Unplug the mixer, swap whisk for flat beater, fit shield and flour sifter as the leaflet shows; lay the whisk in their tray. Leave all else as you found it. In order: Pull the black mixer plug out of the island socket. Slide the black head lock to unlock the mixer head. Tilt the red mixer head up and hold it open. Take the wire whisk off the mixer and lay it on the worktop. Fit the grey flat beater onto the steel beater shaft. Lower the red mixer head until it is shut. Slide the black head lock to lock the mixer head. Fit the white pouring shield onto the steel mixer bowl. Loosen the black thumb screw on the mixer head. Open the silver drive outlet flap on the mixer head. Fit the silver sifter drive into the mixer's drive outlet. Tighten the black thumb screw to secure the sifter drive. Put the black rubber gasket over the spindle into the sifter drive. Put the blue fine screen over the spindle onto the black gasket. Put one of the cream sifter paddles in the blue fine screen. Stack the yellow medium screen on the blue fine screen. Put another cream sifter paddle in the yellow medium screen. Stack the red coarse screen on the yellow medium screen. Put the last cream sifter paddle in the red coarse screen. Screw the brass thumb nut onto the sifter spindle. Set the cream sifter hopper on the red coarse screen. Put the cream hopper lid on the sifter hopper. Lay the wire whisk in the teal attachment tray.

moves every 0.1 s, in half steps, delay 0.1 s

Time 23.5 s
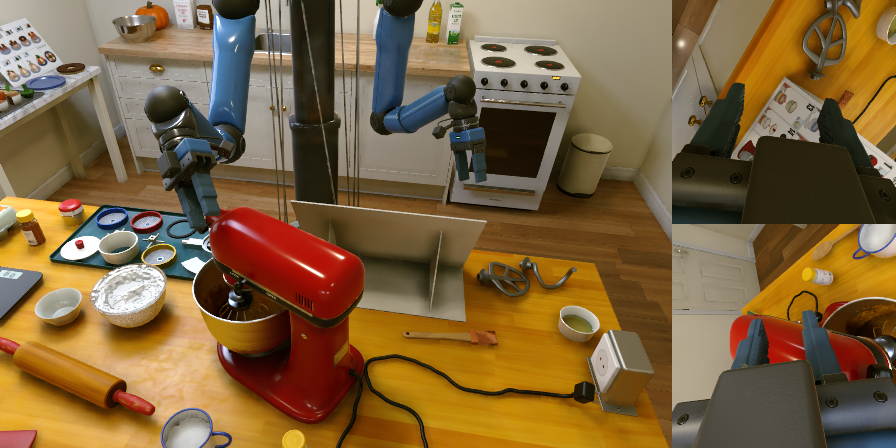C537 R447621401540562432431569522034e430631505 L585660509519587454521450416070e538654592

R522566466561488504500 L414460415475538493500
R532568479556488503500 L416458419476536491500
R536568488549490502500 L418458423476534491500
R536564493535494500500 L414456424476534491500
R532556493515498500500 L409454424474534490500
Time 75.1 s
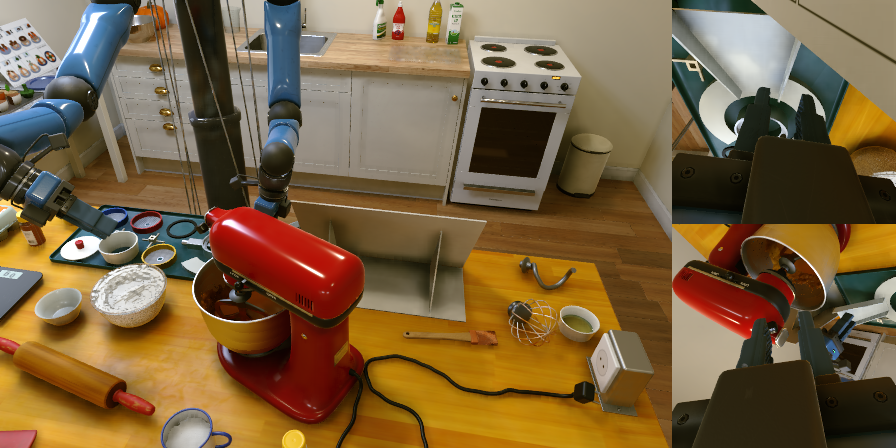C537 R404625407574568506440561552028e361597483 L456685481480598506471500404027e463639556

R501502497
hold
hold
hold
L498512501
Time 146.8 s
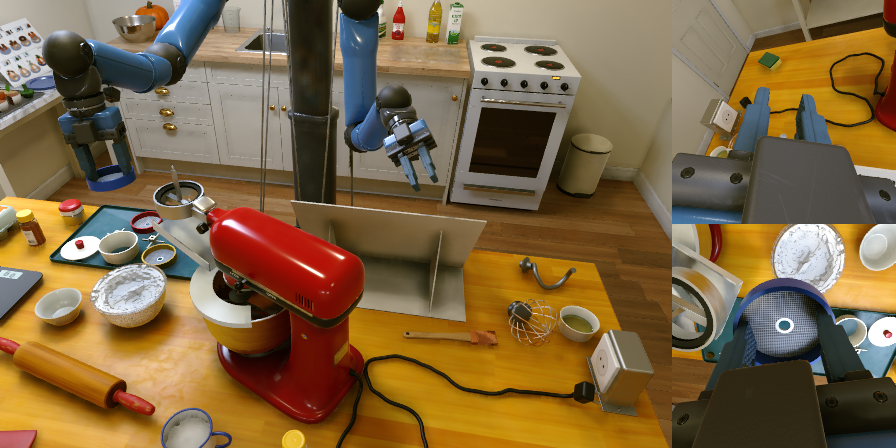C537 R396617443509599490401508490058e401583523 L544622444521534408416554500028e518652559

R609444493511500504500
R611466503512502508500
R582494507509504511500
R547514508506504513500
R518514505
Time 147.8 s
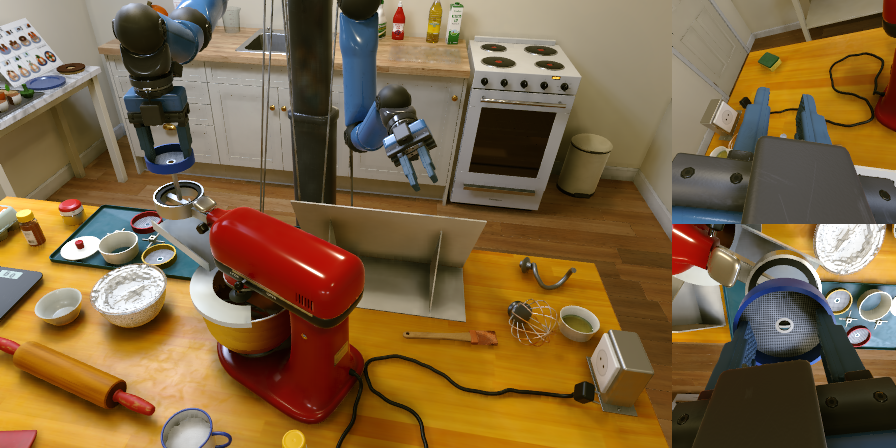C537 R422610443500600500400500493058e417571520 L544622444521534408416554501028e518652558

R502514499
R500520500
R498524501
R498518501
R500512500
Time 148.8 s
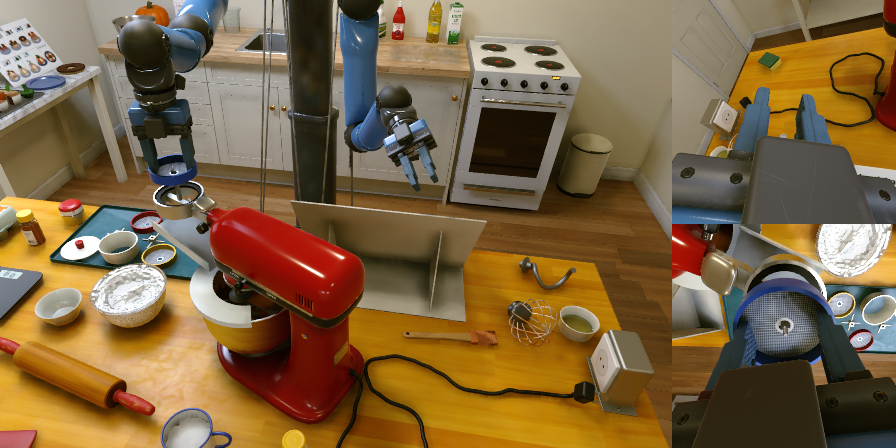C537 R423615443500600500400500493058e417575521 L544622444521534408416554500028e518652559

R498530501
R498542501
R500544500
R501538502
R501526502
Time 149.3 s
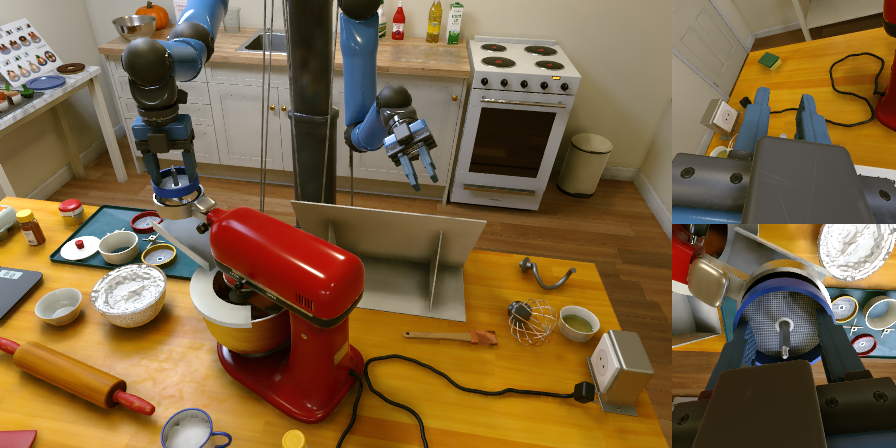C537 R422625443500600500400500493058e417581522 L544622444521534408416554501028e518652559

R500514500
R500506500
R501502502
hold
hold
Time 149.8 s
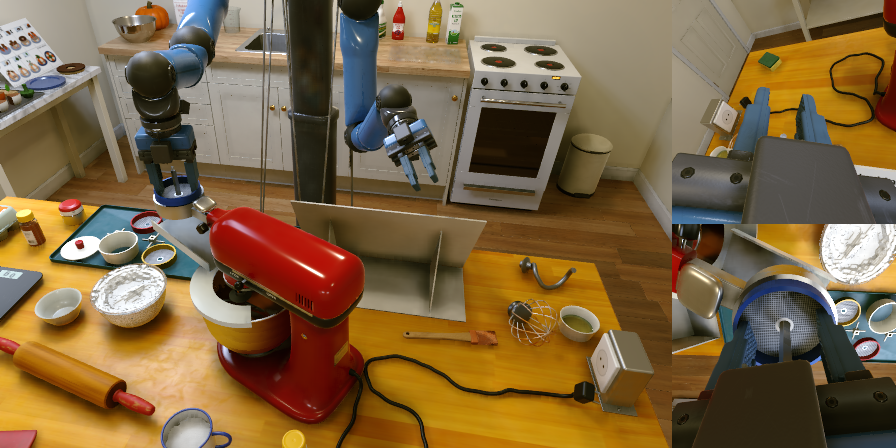C537 R422628443500600500400500493058e417581522 L544622444521534408416554500028e518652559

R500502500500502500490
R500502500500502500490
R500502500500500500490
hold
hold
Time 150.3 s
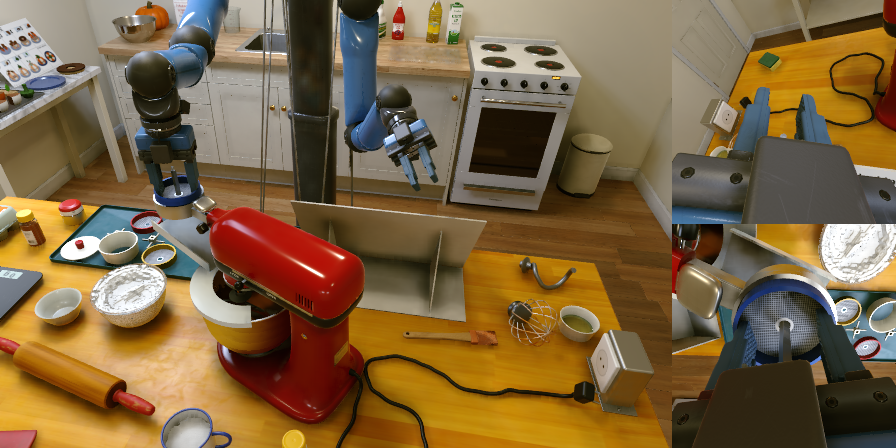C537 R422628443500600500400500493058e417581522 L544622444521534408416554500028e518652559

hold
R500500500500500500490
R500498500500500500482
hold
hold
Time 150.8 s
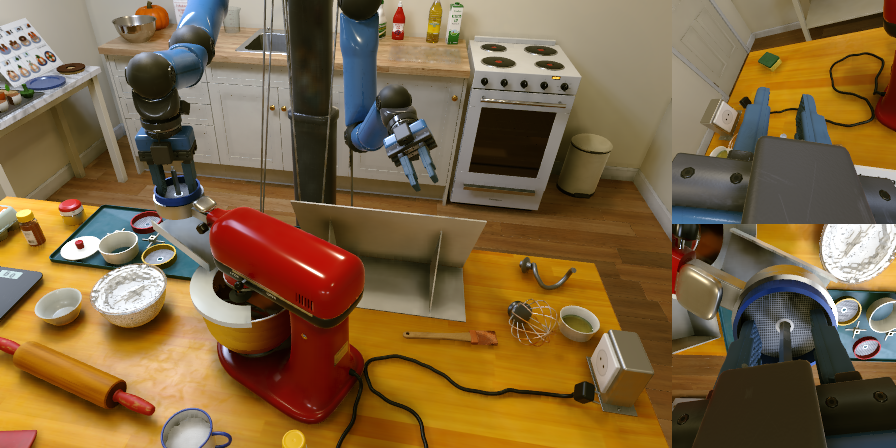C537 R422628443500600500400500493048e417581522 L544622444521534408416554500028e518652559

hold
hold
R500496500
R500478500
R501456502
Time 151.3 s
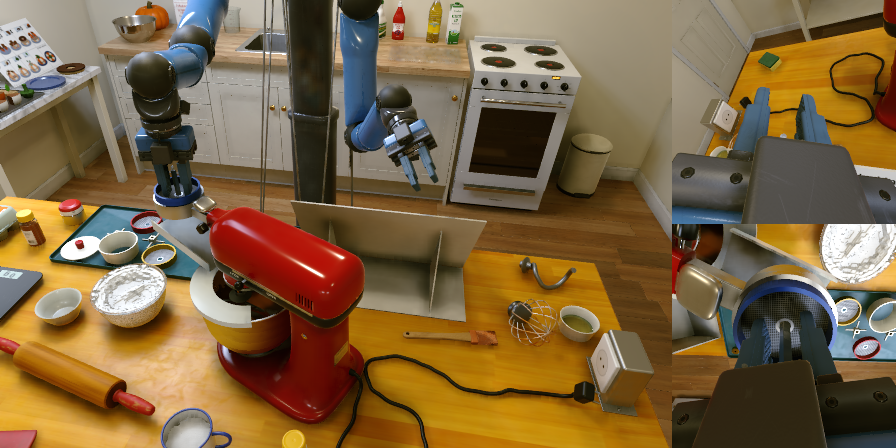C537 R422627443500600500400500493030e417580521 L544622444521534408416554500028e518652559

R499438503
R496430500
R473432492493502499500
R444446488487506499500
R416498493485508500500
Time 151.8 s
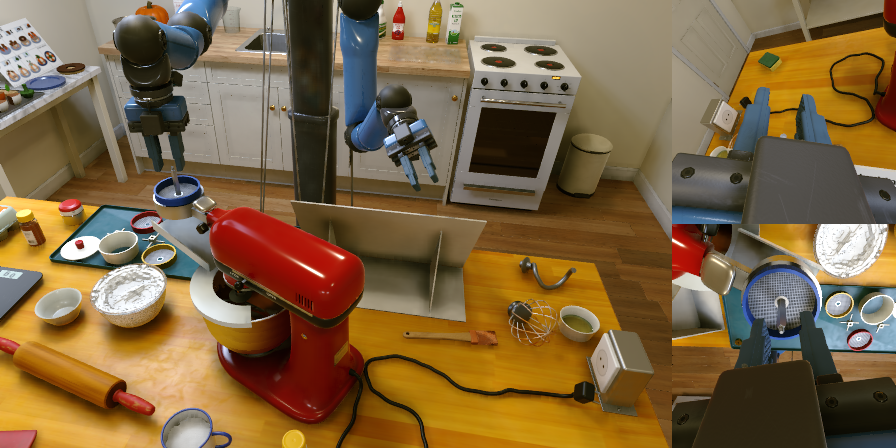C537 R419611442501600496400500494030e414574520 L544622444521534408416554500028e518652559

R397552504486508502500
R403592523487508501500
R424604540490508502500
R443608558493508503500
R454604569495506502500
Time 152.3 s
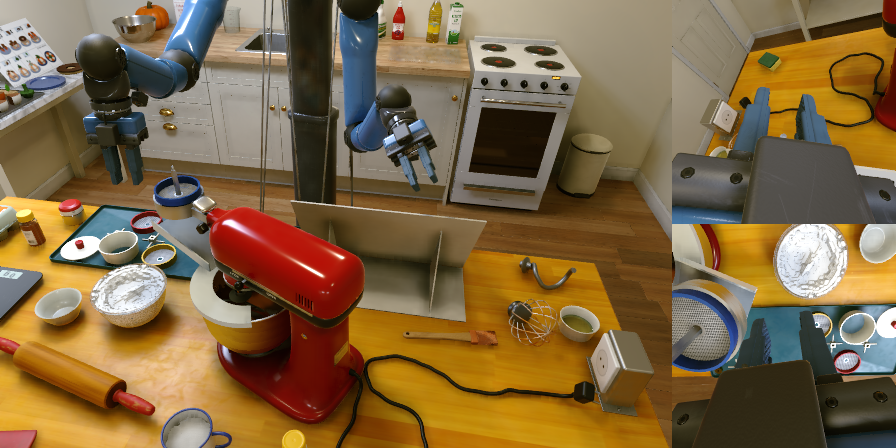C537 R395629447499599485400499502030e403606531 L544622444521534408416554501028e518652558

R461602579498506501500
R461600585503506501500
R461596590504506500500
R460594592506506499500
R462590596508506499500
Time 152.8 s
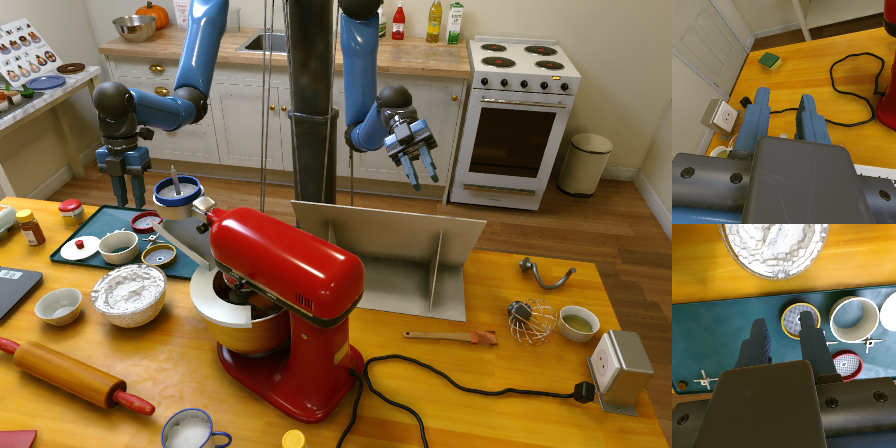C537 R384656469497599484400498508030e399632553 L544622444521534408416554501028e518652559

R462588598510506498500
R465590599512508497500
R469592597513508499500
R473598591514508498500
R478602580514508496500
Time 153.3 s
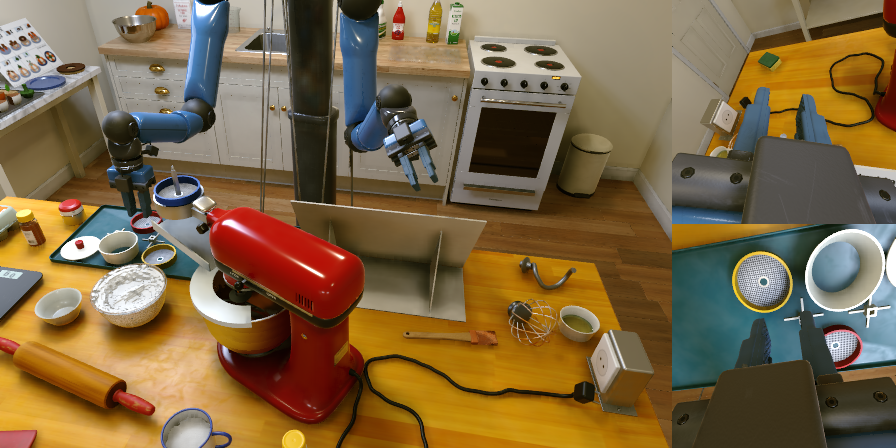C537 R374682496498600494401499514030e399645574 L544622444521534408416554501028e518652558

R487584554
R492558527504502498500
R498530510
hold
hold
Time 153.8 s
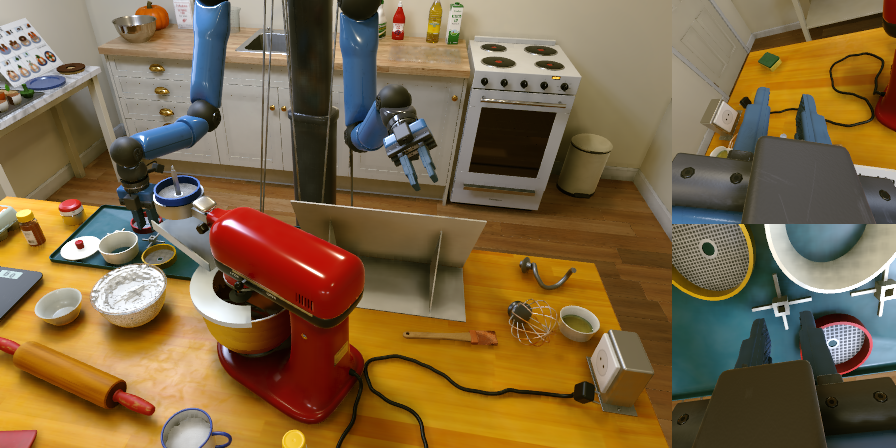C537 R371698506500600500402500518030e399648580 L544622444521534408416554500028e518652559

hold
R502514499
R501532497500498500500
R502542499
R501540497500498500500
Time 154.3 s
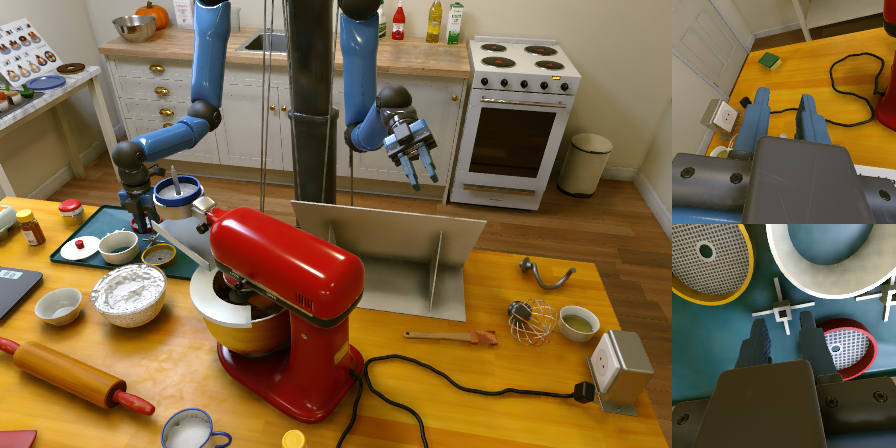C537 R371703505500600500401500517030e399648580 L544622445521534408416554500028e518652559

R502528499
R502512499
R501504502
hold
hold
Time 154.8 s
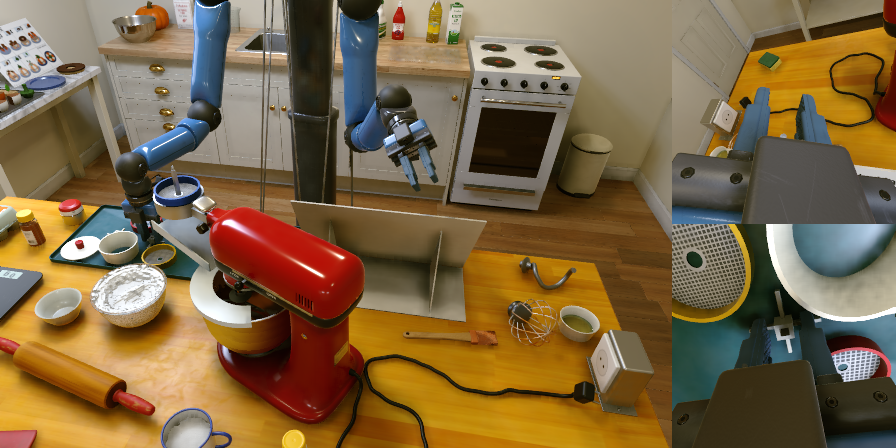C537 R371708505500600500401500516030e399648580 L544622444521534408416554500028e518652558

hold
R500500500500500500470
hold
hold
hold
hold
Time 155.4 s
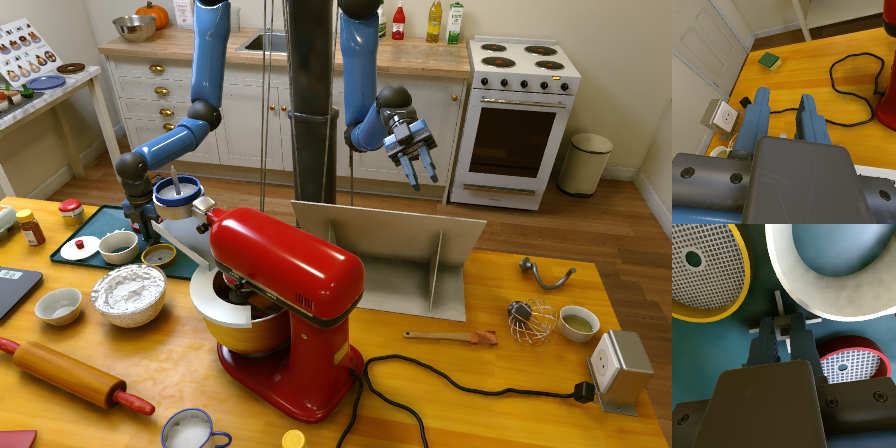C537 R371708505500600500401500516015e399648580 L544622444521534408416554500028e518652559

hold
R500488500
R500466500
R503436492498502501500
R508404479498506501500
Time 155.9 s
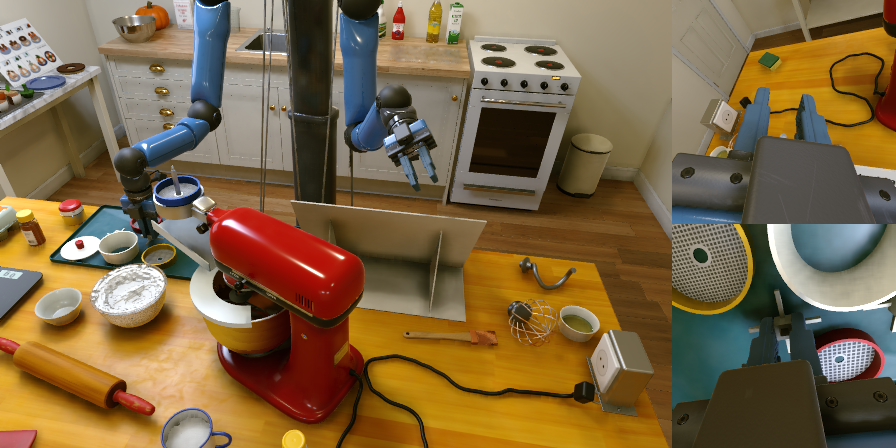C537 R371701504500600499401500517015e400648579 L544622444521534408416554500028e518652559

R515388460495510502500
R520390436491510504500
R525396419488510503500
R527402409486510504500
R530406406486510504500
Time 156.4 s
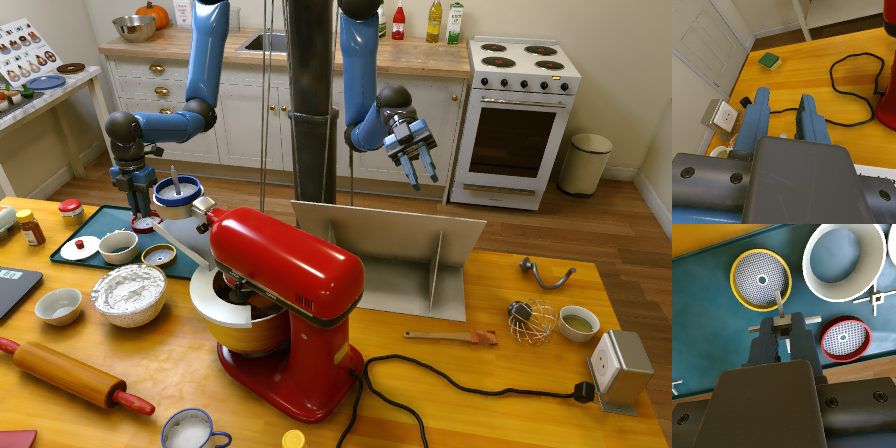C537 R377672487496599490403499526015e399641565 L544622444521534408416554500028e518652559

R535408406488510503500
R536410408490510502500
R536410408493512503500
R536406409495512502500
R536402414496512502500
